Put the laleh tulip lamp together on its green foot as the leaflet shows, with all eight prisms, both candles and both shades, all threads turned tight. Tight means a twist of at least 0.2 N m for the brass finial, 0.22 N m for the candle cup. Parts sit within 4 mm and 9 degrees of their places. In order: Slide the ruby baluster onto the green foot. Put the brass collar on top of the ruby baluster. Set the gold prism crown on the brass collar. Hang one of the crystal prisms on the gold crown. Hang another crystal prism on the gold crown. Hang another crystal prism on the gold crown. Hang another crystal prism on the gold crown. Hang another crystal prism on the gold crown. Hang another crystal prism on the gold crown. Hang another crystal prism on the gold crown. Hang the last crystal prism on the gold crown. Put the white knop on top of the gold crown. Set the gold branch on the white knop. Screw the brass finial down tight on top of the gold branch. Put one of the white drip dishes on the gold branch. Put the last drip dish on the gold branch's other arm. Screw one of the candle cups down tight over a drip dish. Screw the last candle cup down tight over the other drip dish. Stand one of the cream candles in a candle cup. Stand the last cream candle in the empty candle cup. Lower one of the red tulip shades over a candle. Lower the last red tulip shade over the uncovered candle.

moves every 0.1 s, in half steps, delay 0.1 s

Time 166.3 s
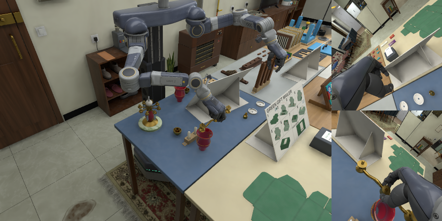C539 R565676462507599511585500447019t516529624i524562625m506564625r490543556l478542551e459626469 L650639523504600502431501572012t515472624i515434625m506457574r490460566l479461560e619599619

hold
Le503506490
Le505522489
Le507536486
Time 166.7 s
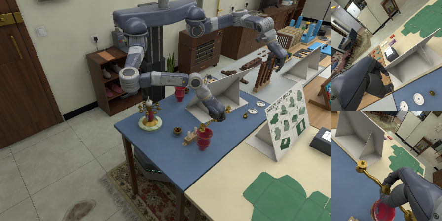C539 R565676462507599512585500447019t516529624i524562625m506564625r490543556l478542551e459626469 L650639523504600502431501572012t515472624i515434625m506457574r490460566l479461560e619600619

Rt501523492
L496502503
hold
hold
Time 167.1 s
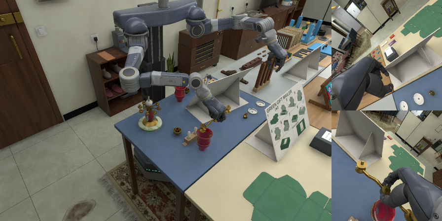C539 R565676462507599512585500447019t515529624i524562625m506564625r490543556l478542551e459626469 L650639523504600502431501572012t515472624i515434625m506457574r490460566l479461560e620606618

hold
hold
B494497500
B483492500
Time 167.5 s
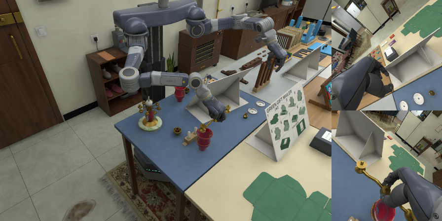C539 R565676462507599512585500447019t515529624i524562625m506564625r490543556l478542551e459626469 L650639523504600502431501572012t515472624i515434625m506457574r490460566l479461560e620605618

B470486499
B459480499
B451476499
B448475499
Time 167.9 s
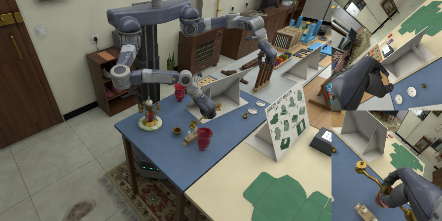C539 R550676470507599512585500447019t515529624i524562625m506564625r490543556l478542551e446626476 L636639530503600502431501572012t515472624i515434625m506457574r490460566l479461560e608605625

B451477499
B457480500
B466483500
B479489499
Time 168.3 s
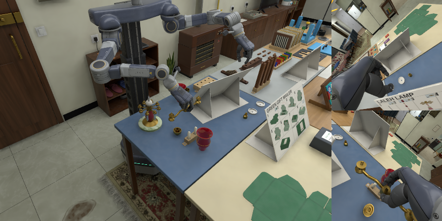C539 R525675483509599511585498447019t515529624i524562625m506564625r490543556l478542551e427626487 L610636544506600501431503572012t515472624i515434625m506457574r490460566l479461560e588606635

R538518472
hold
hold
R494498481
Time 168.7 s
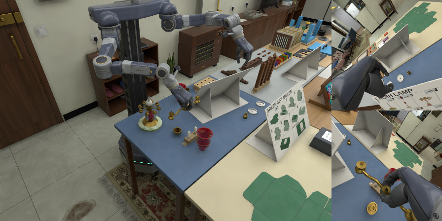C539 R528678484507599512585500448019t515529624i524562625m506564625r490543555l478542551e426628491 L613641543503600503431500573012t515472624i515434625m506457574r490460566l479461560e584607630

L489482513
R496486509
Rt504523492m500488495
hold
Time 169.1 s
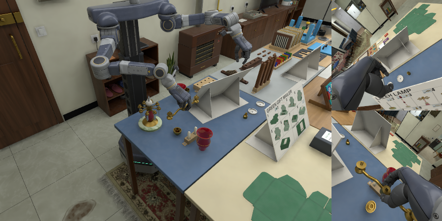C539 R525675484508599511585499447019t515529624i524562625m506564625r490543555l478542551e425627490 L610638545505600502431502572012t515472624i515434625m506457574r490460566l479461560e584606632

hold
R505502489
R496498496 L499500497500500500500
R476490508500496500500
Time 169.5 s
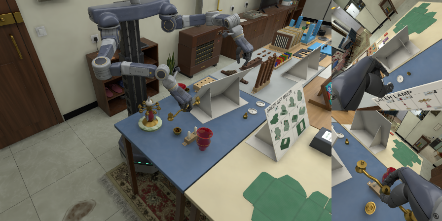C539 R526677483508599511585500447019t516529624i524562625m507564625r490543555l478542551e425627490 L612640543504600502431501572012t515472624i515434625m506457574r490460566l479461560e584606631

R455486518500492500500
R431480526500488500500e394478506
R414476533502484501500e375474514
R405472538502484501500e374474524
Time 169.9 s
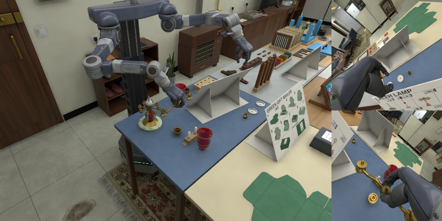C539 R513673489507599511588499453019t516529624i524562625m507564625r490543555l478542551e415627491 L612640544504600502431501572012t515472624i515434625m506457574r490460566l479461560e584606631

R404472539501484503500e371476534
R406472540501482503500e375478545
R408474541502482501500e378482557
R412480539502484501500e379482567
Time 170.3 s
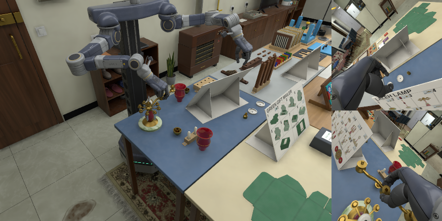C539 R492667498505599511593499464019t516529624i524562625m507564625r490543555l478542551e394624496 L611640544504600502431501572012t515472624i515434625m506457574r490460566l479461560e584606631

R423490533502486501500e388484572
R447502521502490501500t501523492 L505502494
R473512509502494501500
R493510501
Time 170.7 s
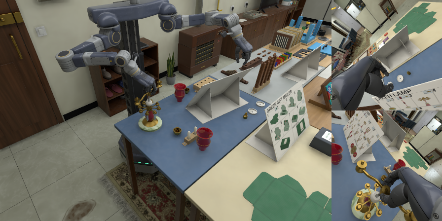C539 R476666506504599512596500472019t516529624i524562625m507564625r490543555l478542551e377624506 L611640544504600502431501572012t515472624i515434625m506457574r490460566l479461560e584606631

hold
hold
hold
hold
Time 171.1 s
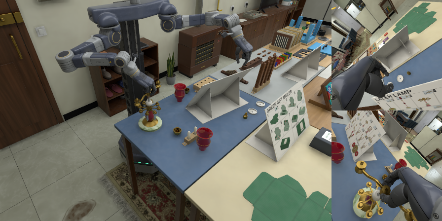C539 R476667506503599512596500473019t515529624i524562625m507564625r490543555l478542551e376625507 L611640544504600503431501572012t515472624i515434625m506457574r490460566l479461560e584606631

R502502496500498500500
R501506498
R502508496
R503508495
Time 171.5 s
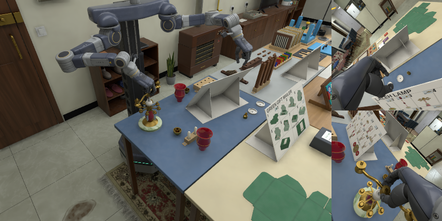C539 R476668506503599512596500474019t515529624i524562625m507564625r490543555l478542551e376625507 L611640544504600503431501572012t515472624i515434625m506457574r490460566l479461560e584606631

R503510495
R503510495
R503510495
R503510495
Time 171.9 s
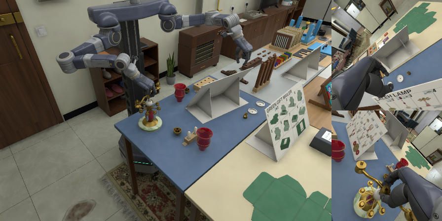C539 R476671506503599512596500474019t515529624i524562625m507564625r490543555l478542551e376627507 L611640544504600503431501572012t515472624i515434625m506457574r490460566l479461560e584606631

R503508495
R503508495t503523492m499488495
R502510496
R500510496
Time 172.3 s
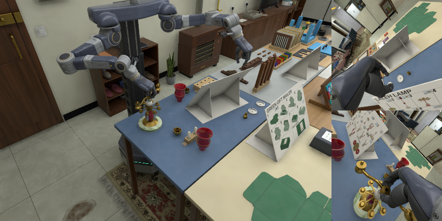C539 R476673506503599512596500474019t515529624i524562625m507564625r490543555l478542551e376628508 L611640544504600503431501572012t515472624i515434625m506457574r490460566l479461560e584606631

R503510495
R503510495
hold
hold
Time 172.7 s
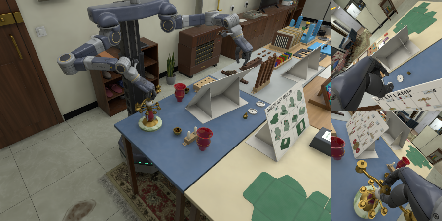C539 R476675506503599512596500474019t515529624i524562625m506564625r490543555l478542551e376630508 L611640544504600503431501572012t515472624i515434625m506457574r490460566l479461560e584606631

hold
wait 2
R504500493
R506500492
R506500492
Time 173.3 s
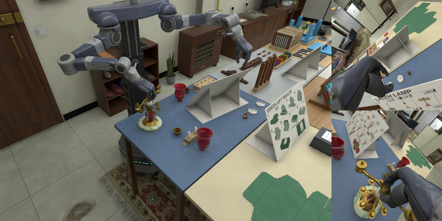C539 R476675506503599512596500474019t515529624i524562625m506564625r490543555l478542551e376630508 L611640544504600503431501572012t515472624i515434625m506457574r490460566l479461560e584606631

hold
hold
R504508493498496499500
R504516493498494499500
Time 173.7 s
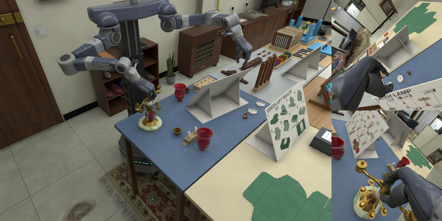C539 R476675506503599512596500474019t516528624i524561625m506563625r490543555l478542551e377630508 L611640544504600502431501572012t515472624i515434625m506457574r490460566l479461560e584606631

R504514493501496498500
R504504493501498498500
hold
hold
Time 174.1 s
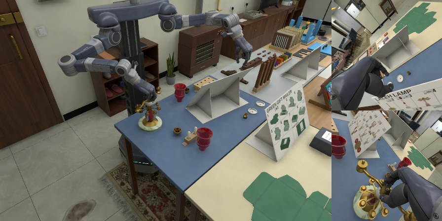C539 R476678506503599512597500477019t516528624i524561625m506563625r490543555l478542551e376632508 L611640544504600503431501572012t515472624i515434625m506457574r490460566l479461560e584606631

R504500493500496500500
R504500493500494500500
Rt500523492
hold
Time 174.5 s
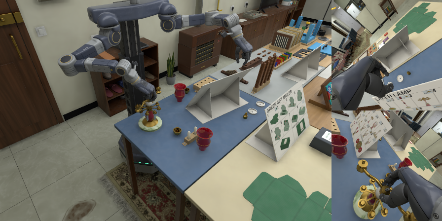C539 R476678506503599512598500479019t517528624i524561625m506563625r490543555l478542551e377631508 L611640544504600502431501572012t515472624i515434625m506457574r490460566l479461560e584606631

hold
R504502493t500512497i499495498m500495498
Rt501500500i500500501m500499500
Rt500499500i500502500m500502500
R504500493t500498500i500503500m500503500
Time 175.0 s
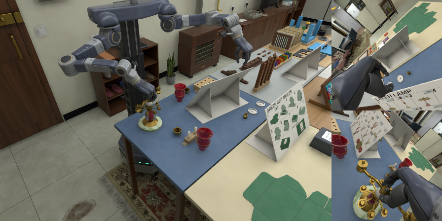C539 R476678506503599512598500479021t517527625i524562625m506563625r490543555l478542551e377632508 L611640544504600502431501572012t515472624i515434625m506457574r490460566l479461560e584606631

R502492492t500498500i500504500m500504500
R502478492t499494499i500510500m500508500r500499502l500499501e463474524
R502464487t499493499i500509500m500508500r500498506l500500503e462466522
R507454481t499495500r500499504l500499503e470462514
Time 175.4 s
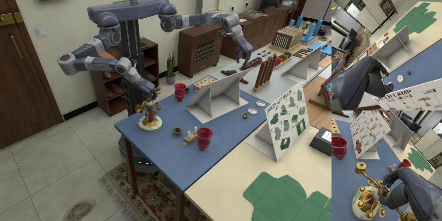C539 R477674505503599512598499479033t516521624i524569626m506570625r490542557l478541551e377630507 L611640544504600503431501572012t515472624i515434625m506457574r490460566l479461560e584606631

R523458462t499499500i500503500r500497504l501498506e488466501
R543468441t499502500r500499505e506470487
R558480424l500500503e521474479
R566488417l500500502e529482479
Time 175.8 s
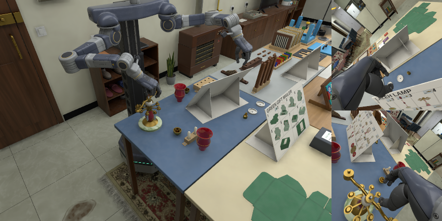C539 R483665497503599512598500479040t515519624i524574626m506574625r490539563l478539558e383624502 L611640544504600502431501572012t515472624i515434625m506457574r490460566l479461560e584606631

R570496414r500500502e532486480
R566500417e530488484
R554500431499500497500r500500501e518486491
R541502449l501500501
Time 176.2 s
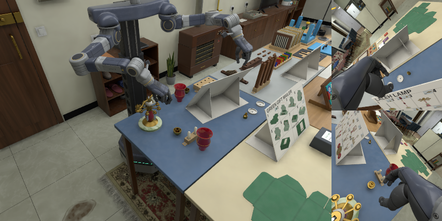C539 R497664480502599513598500480039t515520624i524574626m506574625r490540566l478539559e399623494 L611640544504600503431501572012t515472624i515434625m506457574r490460566l479461560e584606631

R524502470
hold
R502500492
hold
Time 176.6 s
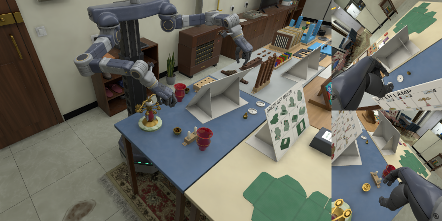C539 R501664476503599512598499480039t515520624i524574626m506574625r490540566l479539560e405624492 L611640544504600502431501572012t515472624i515434625m506457574r490460566l479461560e584606631

hold
hold
B501500503
B503499511
B508498522
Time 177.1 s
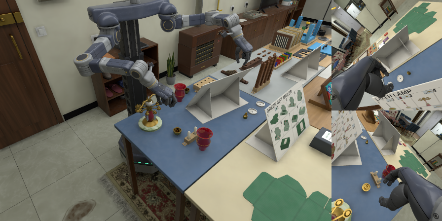C539 R501664476503599512598499480039t515520624i524574626m506574625r490540566l479539560e405624492 L612640544504600502431501572012t515472624i515434625m506457574r490460566l479461560e584606631

B513497533
B517496543
B520496552
B524495561
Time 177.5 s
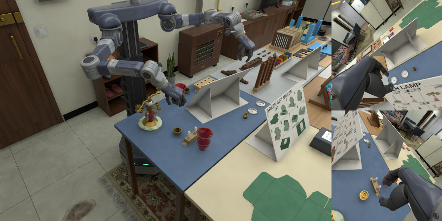C539 R513664476502599512599499488039t515520624i524574626m506574625r490540566l479539560e419624483 L618640553504600503425501567012t515472624i515434625m506457574r490460566l479461560e583606638

B528495569
B533496578
B536498580
B536496573
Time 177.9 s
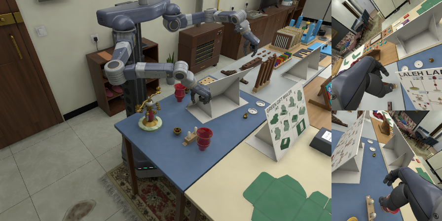C539 R550665482498599512599500511039t515520624i524574626m506574625r490540566l479539560e446624468 L635642581502600503412500548012t515472624i515434625m506457574r490460566l479461560e577605657

R494496514 L491502517500500500500 B532494572
L500508531 B527495573
B523496572
B520496566
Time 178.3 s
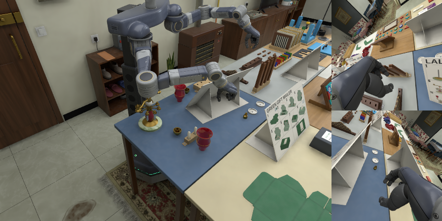C539 R583665491496599513595499532039t515520624i524574626m506574625r490540566l479539560e485623457 L644640606502600505404501527012t515472624i515434625m506457574r490460566l479461560e569605675

B518496558
B516496549
B514496539
R500504500 B511497529
